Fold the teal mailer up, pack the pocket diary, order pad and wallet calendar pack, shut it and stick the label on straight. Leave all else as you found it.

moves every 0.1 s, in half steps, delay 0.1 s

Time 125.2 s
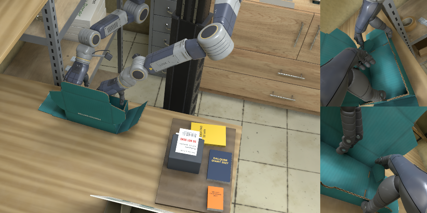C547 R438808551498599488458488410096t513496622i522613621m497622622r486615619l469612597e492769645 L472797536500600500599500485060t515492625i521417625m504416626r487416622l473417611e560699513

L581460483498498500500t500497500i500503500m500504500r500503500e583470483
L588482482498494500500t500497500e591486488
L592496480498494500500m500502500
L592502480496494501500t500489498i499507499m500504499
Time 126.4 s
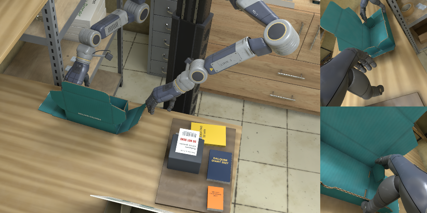C547 R438808551498599488458488410096t513496622i522613621m497622622r486615619l469612597e491768645 L520797525497600494600502495047t515484625i521423625m504422625r487421622l472420609e608700516

L492520503e496524501
Le498508500
Le500500500
Le500500500
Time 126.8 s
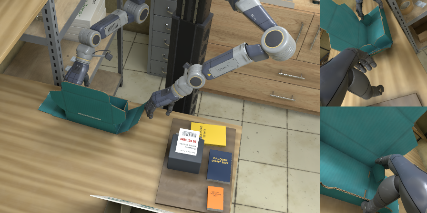C547 R438808551498599488458488410096t513496622i522613621m497622622r486615619l469612597e491769645 L519800525498600494600502495047t515484625i521423625m504422625r487421622l472420609e607704516

Le498502500
Le498502500
Le496498499
hold
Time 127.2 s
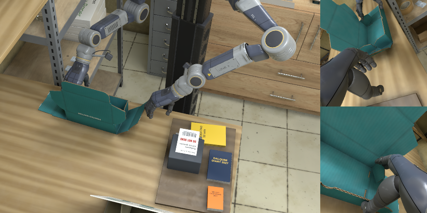C547 R438808551498599488458488410096t513496622i522613621m497622622r486615619l469612597e491769645 L519800525498600494600502495047t515484625i521423625m504422625r487421622l472420609e607704516

hold
hold
R503514508
R503514510
R505512509
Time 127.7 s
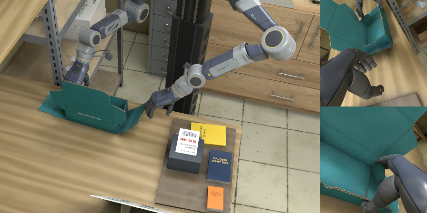C547 R439808551498599488458488410096t513496622i522613621m497622622r486615619l469612597e492768645 L519800525498600494600502495047t515484625i521423625m504422625r487421622l472420609e607703516

Rt499500500
Rt498502500
Rt497504500
Rt497505500
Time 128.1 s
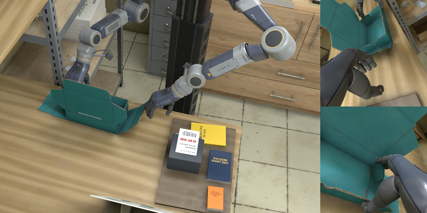C547 R439808551498599488458488410096t512497622i522613621m496621622r486615619l469612597e492768646 L519800525498600494600502495047t515484625i521423625m504422625r487421622l472420609e607703516

Rt498505500
R501512506t499503500
Rt500502500
Rm500489504
